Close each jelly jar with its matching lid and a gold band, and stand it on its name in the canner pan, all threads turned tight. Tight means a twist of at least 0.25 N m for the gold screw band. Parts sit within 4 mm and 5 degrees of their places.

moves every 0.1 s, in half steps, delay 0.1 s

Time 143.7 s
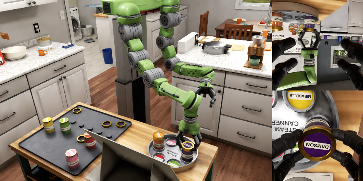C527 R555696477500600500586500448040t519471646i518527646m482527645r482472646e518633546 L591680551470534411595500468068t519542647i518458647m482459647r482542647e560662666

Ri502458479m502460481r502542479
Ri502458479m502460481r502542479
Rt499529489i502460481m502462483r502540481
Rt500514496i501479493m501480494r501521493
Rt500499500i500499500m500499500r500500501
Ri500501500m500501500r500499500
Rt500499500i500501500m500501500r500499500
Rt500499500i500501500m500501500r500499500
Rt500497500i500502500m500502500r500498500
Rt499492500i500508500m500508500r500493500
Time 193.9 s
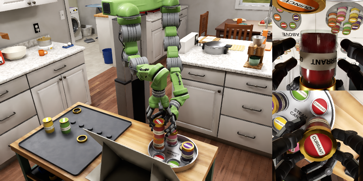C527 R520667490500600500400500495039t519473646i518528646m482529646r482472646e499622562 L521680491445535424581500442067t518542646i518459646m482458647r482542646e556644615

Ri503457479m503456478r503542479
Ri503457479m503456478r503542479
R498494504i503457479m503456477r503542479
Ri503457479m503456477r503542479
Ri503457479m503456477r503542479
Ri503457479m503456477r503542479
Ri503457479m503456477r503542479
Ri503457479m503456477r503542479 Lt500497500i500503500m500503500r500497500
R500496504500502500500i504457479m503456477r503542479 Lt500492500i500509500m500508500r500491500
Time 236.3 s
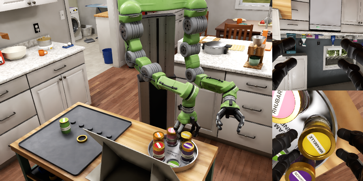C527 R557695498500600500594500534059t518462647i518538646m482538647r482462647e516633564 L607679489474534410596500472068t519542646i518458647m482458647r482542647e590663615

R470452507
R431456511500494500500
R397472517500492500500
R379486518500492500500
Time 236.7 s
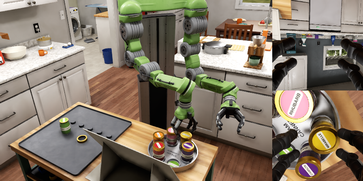C527 R548688499500600499593500537059t518462647i518538646m482538647r482462647e509633569 L607679489473534410596500472068t519542646i518458647m482458647r482542647e590663615

R375496520502492502500
R375500518502492502500e450498536 Le500502498
R377500516502492502500e454496536
R377500518502492502500e458496534 Le500500498
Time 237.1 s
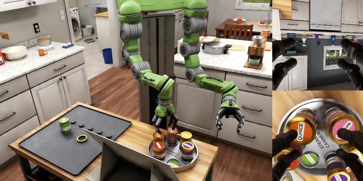C527 R526686502501600499591500541059t518462647i518538646m482538647r482462647e500634575 L607679489474534410596500472068t519542646i518458647m482458647r482542647e590663615

R377500518502492502500e463498530
R377502518500492502500e465496528 Le500500500
R377500518500492502500e469504523
R377500520500492502500e471508517
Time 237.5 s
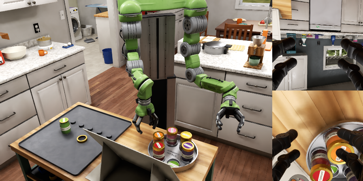C527 R501686506501600500589499546059t518462647i518538646m482538647r482462647e492633582 L607679489474534410596500472068t519542646i518458647m482458647r482542647e590663615

R377500518502492502500
R375500518502490502500e474502505
R375500520500490502500e472506501 Le500496498
R377500522500492502500
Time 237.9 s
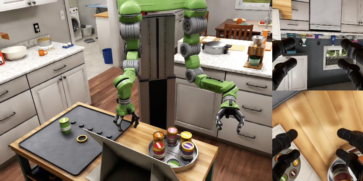C527 R473687510501600500585499553059t518462647i518538646m482538647r482462647e485635585 L607679489474534410596500472068t519542646i518458647m482458647r482542647e591664615

R379500524500492502500
R379500528500492502500
R380500533500492502500
R380500533500492502500
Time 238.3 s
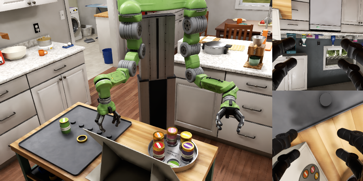C527 R452687514501600500582499557059t518462647i518538646m482538647r482462647e480634585 L607679489474534410596500472068t519542646i518458647m482458647r482542647e590663615

R382506533500492502500
R384516531500492502500
R390532531502492504500
R405558528500492504500
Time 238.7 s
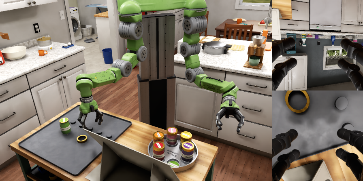C527 R428688520501600500579499561059t518462647i518538646m482538647r482462647e472633583 L607679489474534410596500472068t519542646i518458647m482458647r482542647e590663615

R427576521500492502500
R459580512500494502500
R484564505
R498536504498498502500
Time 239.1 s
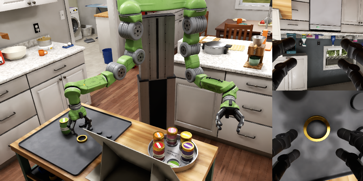C527 R412702524501600501576499565059t518462647i518538646m482538647r482462647e465636580 L607679489474534410596500472068t519542646i518458647m482458647r482542647e591663615

R502510502
hold
hold
hold
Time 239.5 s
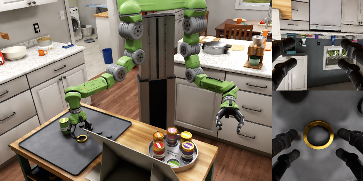C527 R412706524501600500575500566059t518462647i518538646m482538647r482462647e465638580 L607679489474534410596500472068t519542646i518458647m482458647r482542647e590663615

hold
hold
hold
R504512502
R504526502
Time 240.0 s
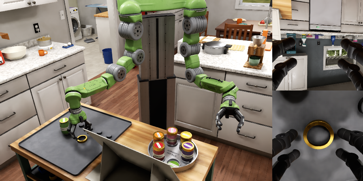C527 R412707524500600500575500566059t518462647i518538646m482538647r482462647e465639580 L607679489474534410596500472068t519542646i518458647m482458647r482542647e590663615

R504534502
R500532502
R500526502
R500516502
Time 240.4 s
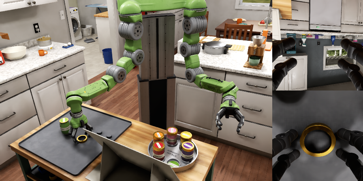C527 R412714524501600500575499566059t518462647i518538646m482538647r482462647e464641580 L607679489474534410596500472068t519542646i518458647m482458647r482542647e590663615

R502506502
hold
hold
hold
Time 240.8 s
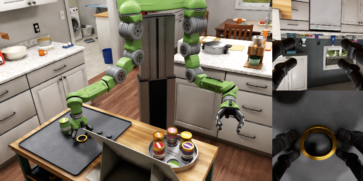C527 R412715524500600500575500566059t518462647i518538646m482538647r482462646e464641580 L607679489474534410596500472068t519542646i518458647m482458647r482542647e590663615

Rt500503500i500498501m500497500r500503500
Rt500509500i500492501m500492500r500508500
Rt500512500i500488500m500488500r500512500
Rt500507500i500488500m500488500r500512500
Rt500501500i500499500m500500499r500505500
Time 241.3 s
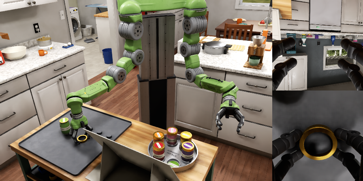C527 R412715524500600500575500566046t518470648i518532647m482531647r482471647e464641580 L607679489474534410596500472068t519542646i518458647m482458647r482542647e590663615

Rt500508498i500491498m500491498r500508498
Rt500521493i500473491m500473491r500525491
Rt500532487i500458482m500458482r500540482
R500496502t500534485i500454478m500454478r500542479e500492500 Le500502500
